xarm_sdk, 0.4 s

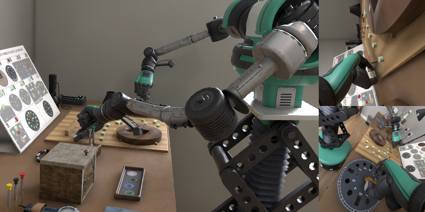R 371 -465 831, 1 1 -100, 16 99 1, 12, tips 18 28 106, 17 66 108, 6 44 74, -10 40 66, -22 39 59. L 586 -45 803, 73 12 -68, -16 99 0, 13, tips 15 -27 124, 15 -63 126, 7 -45 63, -10 -43 56, -22 -42 51. Base. Camera 386 1011 1206, -5 -97 -26, -99 3 10
right.set_servo_cartesian([370.9, -465.0, 831.4, 179.5, 0.5, 170.7])
right.set_gripper_position(109)
right.move_thumb(17.6, 27.7, 106.4)
right.move_index(17.4, 66.1, 108.0)
right.move_middle(6.5, 43.8, 74.1)
right.move_ring(-9.8, 40.2, 65.9)
right.move_little(-21.7, 38.9, 59.2)
left.set_servo_cartesian([586.0, -45.2, 802.8, -179.9, 47.5, -170.5])
left.set_gripper_position(111)
left.move_thumb(15.3, -26.6, 124.2)
left.move_index(15.3, -63.2, 125.7)
left.move_middle(6.7, -45.1, 62.9)
left.move_ring(-10.1, -43.4, 55.6)
left.move_little(-22.1, -42.2, 51.1)
base.move(0.0, 0.0, 0.0)

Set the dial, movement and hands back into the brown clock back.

right.set_servo_cartesian([370.8, -465.0, 831.5, 179.6, 0.5, 170.7])
right.set_gripper_position(105)
right.move_thumb(17.6, 27.8, 106.4)
right.move_index(17.4, 66.0, 107.9)
right.move_middle(6.5, 43.9, 74.3)
right.move_ring(-9.8, 40.2, 66.0)
right.move_little(-21.3, 38.8, 58.7)
left.set_servo_cartesian([586.0, -45.3, 817.9, -179.9, 47.5, -170.5])
left.set_gripper_position(156)
left.move_thumb(15.3, -23.9, 124.2)
left.move_index(15.3, -69.2, 125.7)
left.move_middle(6.7, -43.5, 71.4)
left.move_ring(-10.1, -40.8, 63.3)
left.move_little(-20.9, -39.8, 56.5)
base.move(0.0, -0.1, 0.0)
